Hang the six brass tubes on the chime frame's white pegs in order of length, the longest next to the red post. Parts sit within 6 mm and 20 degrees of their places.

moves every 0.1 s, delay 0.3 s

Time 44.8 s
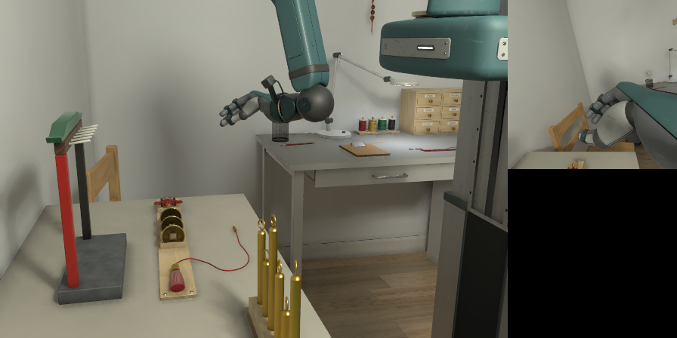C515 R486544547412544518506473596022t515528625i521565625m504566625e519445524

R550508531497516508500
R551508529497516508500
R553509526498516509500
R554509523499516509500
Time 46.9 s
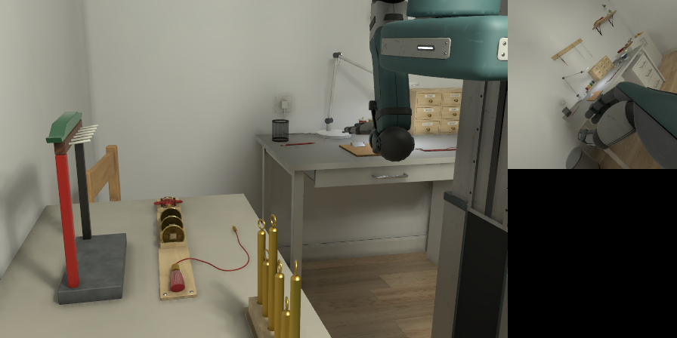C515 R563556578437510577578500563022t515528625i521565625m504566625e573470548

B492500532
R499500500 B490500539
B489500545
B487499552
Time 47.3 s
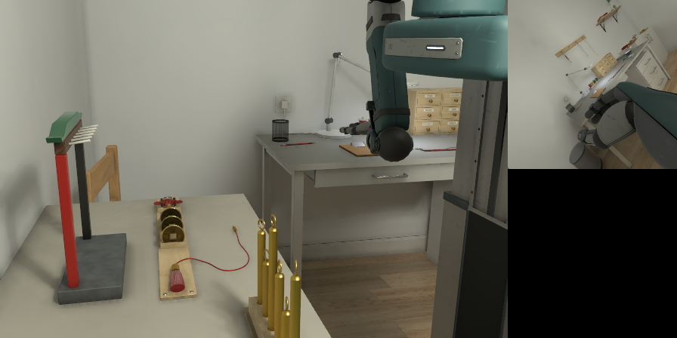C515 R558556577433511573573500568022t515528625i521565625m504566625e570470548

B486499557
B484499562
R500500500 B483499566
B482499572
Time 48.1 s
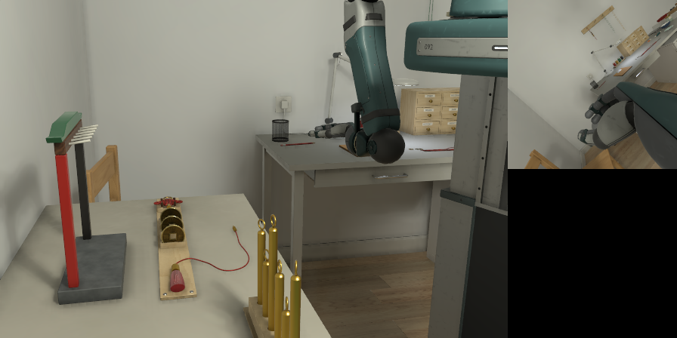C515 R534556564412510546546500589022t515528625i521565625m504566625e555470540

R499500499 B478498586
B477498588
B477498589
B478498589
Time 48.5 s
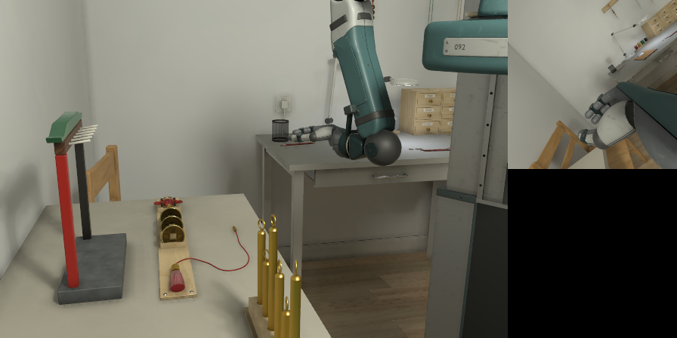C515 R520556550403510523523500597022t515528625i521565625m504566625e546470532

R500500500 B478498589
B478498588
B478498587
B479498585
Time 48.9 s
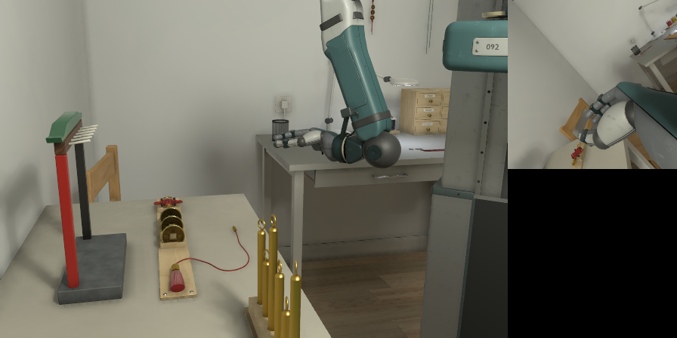C515 R510556532401510498498500600022t515528625i521565625m504566625e540470521

B479498582
B480498578
B481498575
B482498572
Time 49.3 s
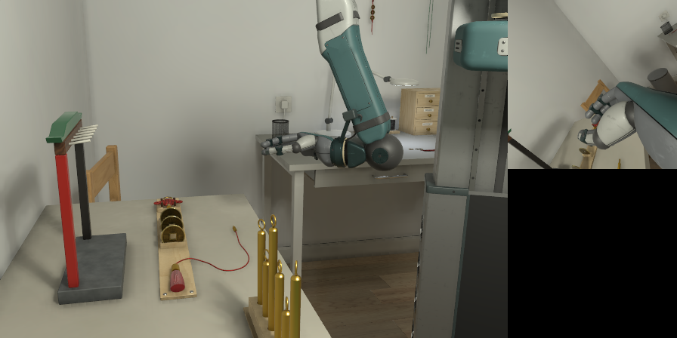C515 R505556513404510473473500596022t515528625i521565625m504566625e536470510

B483498566
R500500500 B484499561
B486499556
B488499551
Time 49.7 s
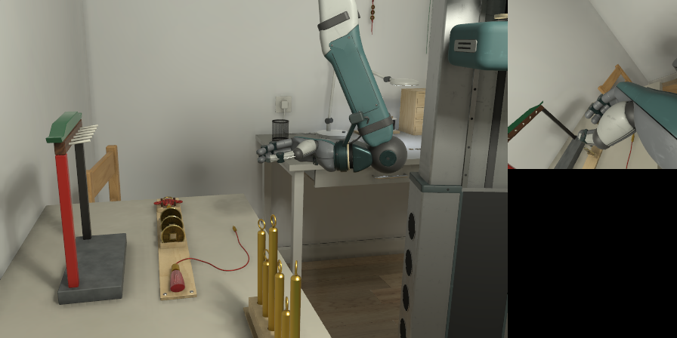C515 R504556496412510454454500589022t515528625i521565625m504566625e536470500

B489499546
B490499539
B492499531
R500500501 B494499525
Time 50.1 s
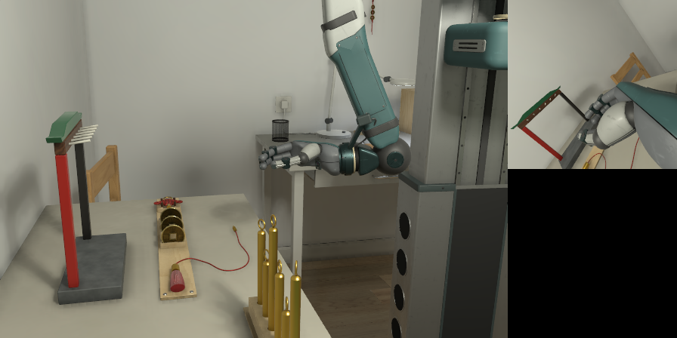C515 R506556485420510442441500581022t515528625i521565625m504566625e536470493

B496499518
B498499512
B501499505
B508499502
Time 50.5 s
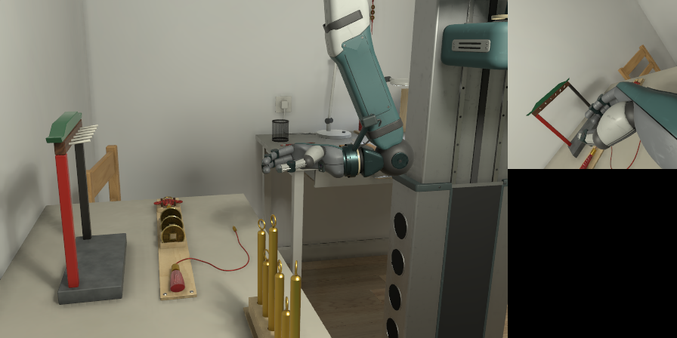C515 R507556479424510436436500576022t515528625i521565625m504566625e537470490

B520499501
R500500499 B534499503
B547500507
B556500508
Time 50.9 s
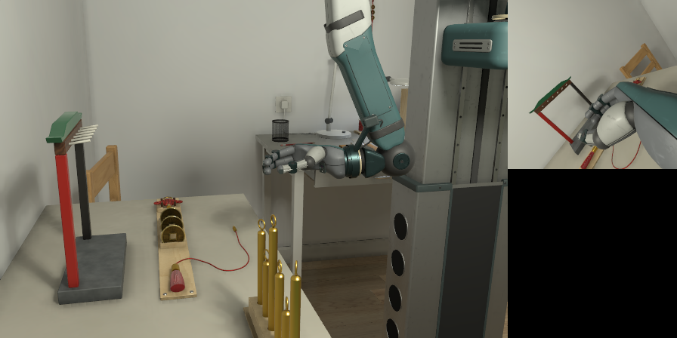C515 R508556477424510436436501577022t515528625i521565625m504566625e538470487

B562500507
B566501505
B567501506
B565501505
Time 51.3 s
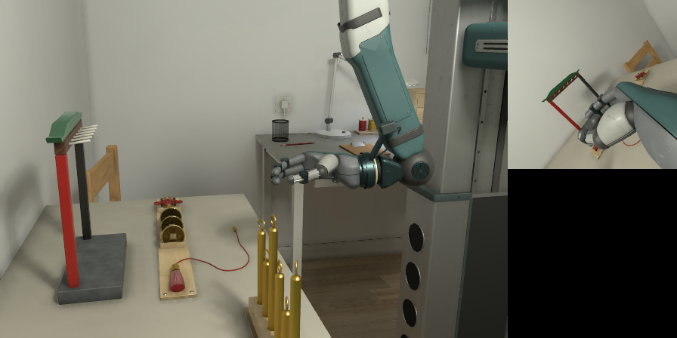C515 R512556455424510436436500577022t515528625i521565625m504566625e542470465

B560501503
B552501503
B542501502
B530501501
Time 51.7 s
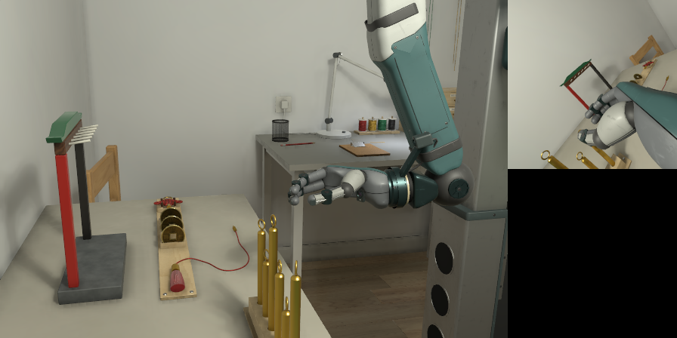C515 R518556428424511436435500576022t515528625i521565625m504566625e548470439

B517501501
hold
hold
hold
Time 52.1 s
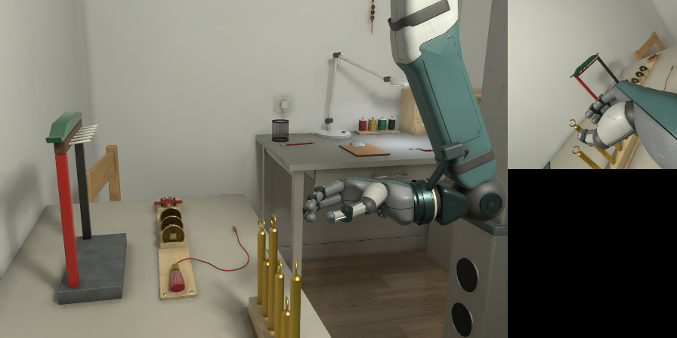C515 R521556414425511435435500576022t515528625i521565625m504566625e550470425

hold
hold
hold
hold
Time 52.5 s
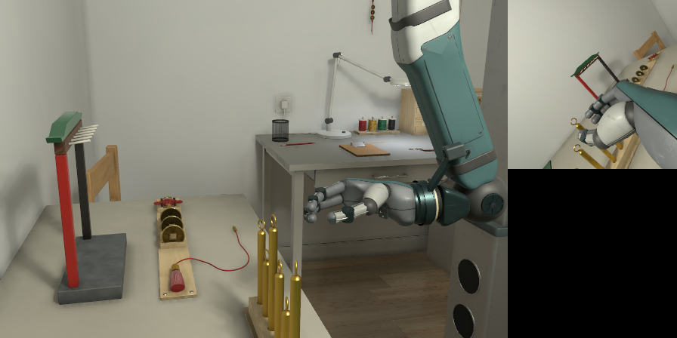C515 R521556415425510435435500576022t515528625i521565625m504566625e550470425

R493504499 B500500500
R486509498
R479513497
R476514496
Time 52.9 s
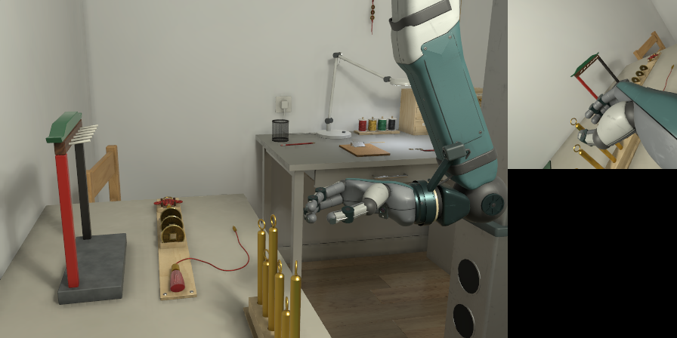C515 R520557415425510435435500576022t515528625i521565625m504566625e550470425

R477512494500499500500
R480508493
R484504492500499499500
R489501492500498499500
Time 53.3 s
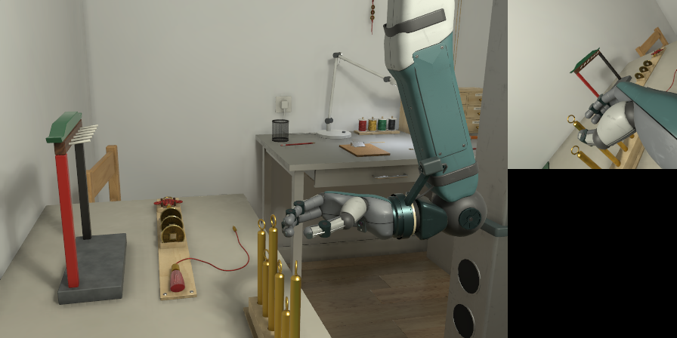C515 R511562413425510434434500575022t515528625i521565625m504566625e551473424

R493500493
R494500495
R496500497
hold
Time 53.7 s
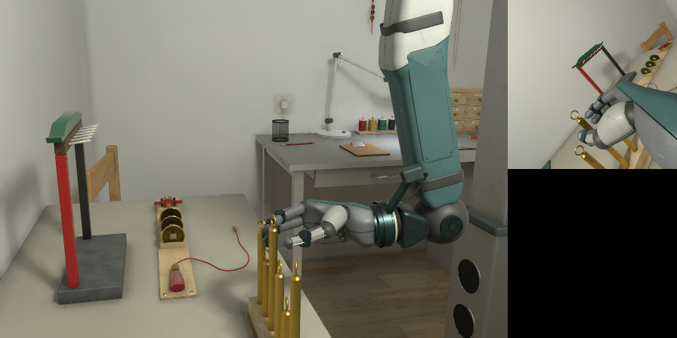C515 R506563410427510433432501574022t515528625i521565625m504566625e551473423

hold
Rt500506500i500495500m500495500
hold
Rt500506500i500495500
Rt500505500i500495500m500495500
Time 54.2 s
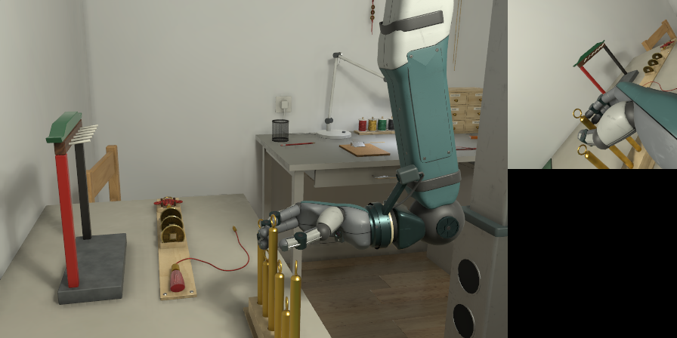C515 R505563409427510432432501573021t515529625i521565625m504565625e551473422

Rt500505500i500495500m500495500
Rt500501500i500495500m500495500
Rt500504498i500498499m500500499
Rt501509497i500497498m500500499
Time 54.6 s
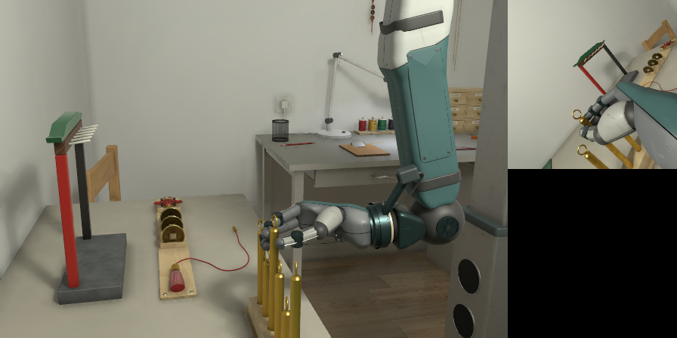C515 R505563409427510432432501573009t515535625i521559626m504559626e551473422

Rt501511496i500497498
Rt501509497i499495498m500497499
hold
hold
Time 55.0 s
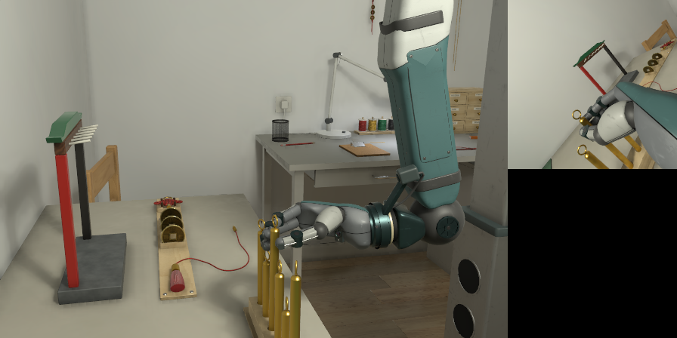C515 R505563409427510432432501573008t515536624i521559625m504560625e551473422

R500491500
R500483500
R499476501
R497474502
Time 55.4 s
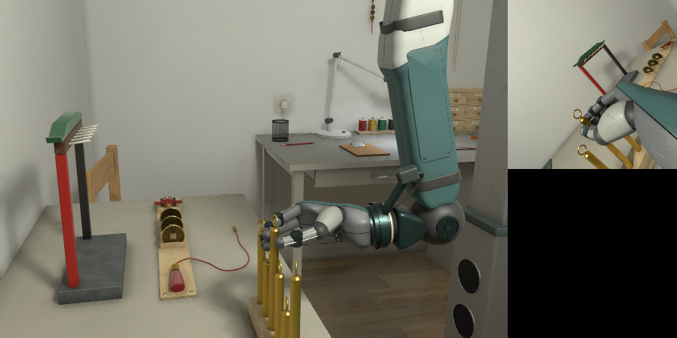C515 R505562409427511432432501573008t515536624i521559625m504559625e551472422

R489473506500502500500
R480475512500503500500
R471480517500504501500
R464485521500505501500
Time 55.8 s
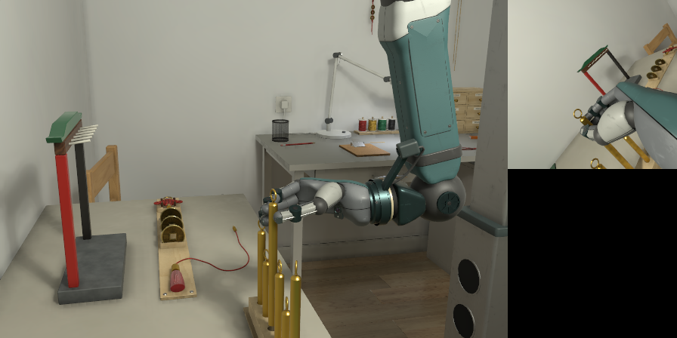C515 R503552410426511433433501574008t515536624i521559625m504559625e551461423

R459491524500505500500
R457495526500505500500
R456497528500505500500
R455499529500505499500
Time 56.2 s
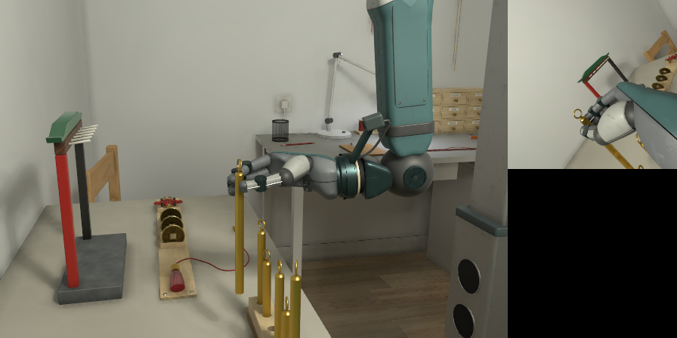C515 R489545418422510438438500578008t515536624i521559625m504559625e551455428

R454500530500505499500
R454500530501505500500
R454500530501505500500
R455500529500504500500
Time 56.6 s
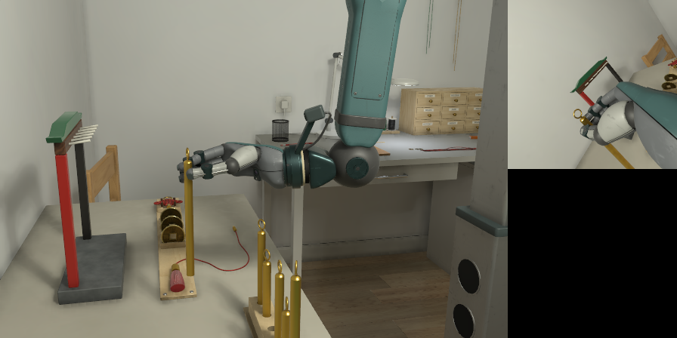C515 R470545429418510444443501582008t515536624i521559625m504559625e551457434

R458500528500504500500t500507498
R462500526500504499500
R471501521
R480500515500502500500
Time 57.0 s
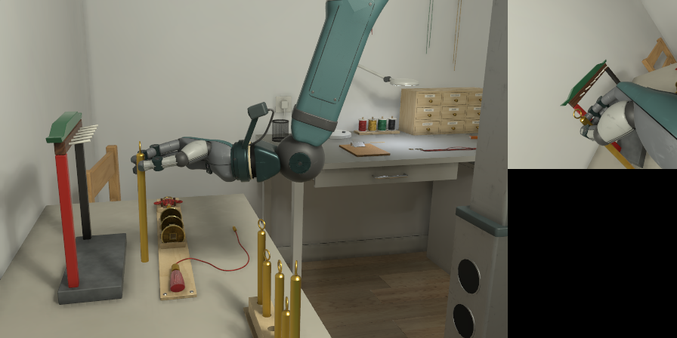C515 R451545441415510448448500585008t515536624i521559625m504559625e551464439

R490501509
R497500504
hold
hold
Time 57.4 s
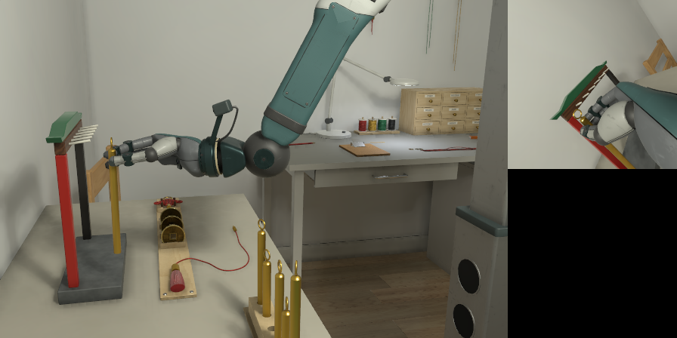C515 R442545447414510451450500587008t515536624i521558625m504559625e551470442

B499500500
B492500500
B482500500
B476500500
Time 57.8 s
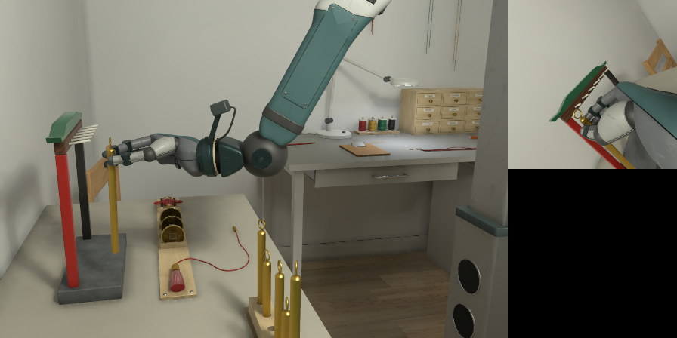C515 R442545447414510451451500587008t515536624i521558625m504559625e551469442

B483500501
hold
hold
hold
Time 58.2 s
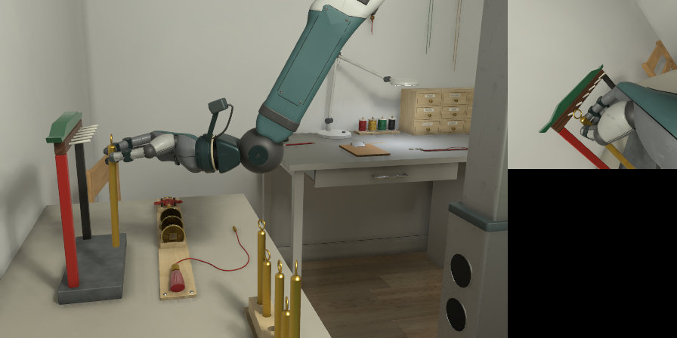C515 R440545456414510451451501587008t515536624i521558625m504559625e549469449

Rm500496498
hold
hold
hold
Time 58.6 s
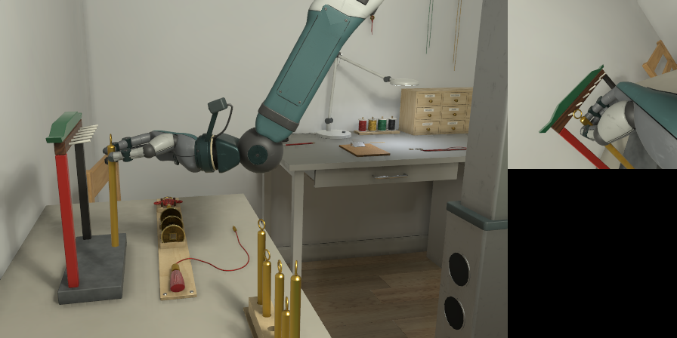C515 R441545454414510451450500587008t515536624i521558625m504559625e549469449

hold
hold
hold
R492500499501500500500
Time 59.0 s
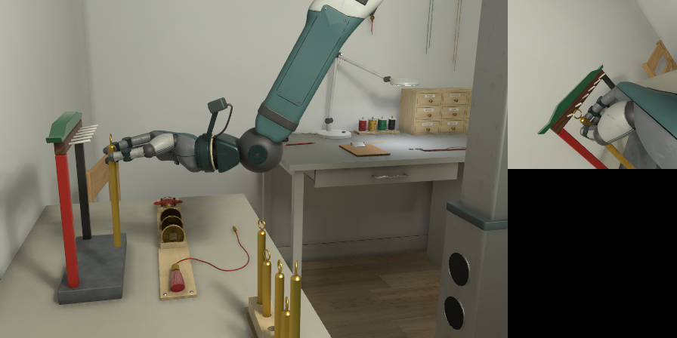C515 R441545454414510451450500587008t515536624i521558625m504559625e549469449

R484501498
R481502498501499500500
R483502498
R486501498
